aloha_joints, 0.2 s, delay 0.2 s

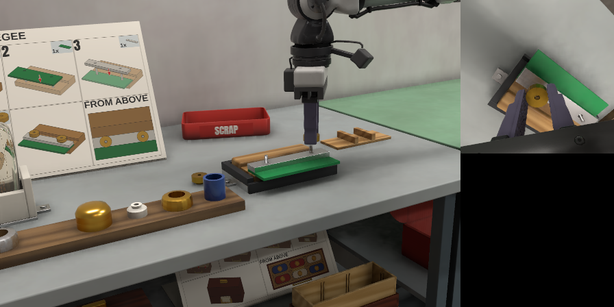R joints 32 93 -93 120 -89 86 -156, 613 197 876, 0 0 -100, -90 44 0, 27. Torso joints 625. Base. Camera -200 514 1128, 93 -20 -31, -22 -97 -5
[0.560, 1.622, -1.619, 2.095, -1.552, 1.501, -2.725, 0.24, 0.625, 0.000, 0.000, 0.000]

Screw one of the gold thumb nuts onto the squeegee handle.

[0.560, 1.611, -1.637, 2.094, -1.571, 1.490, -2.724, 0.14, 0.625, 0.000, 0.000, 0.000]
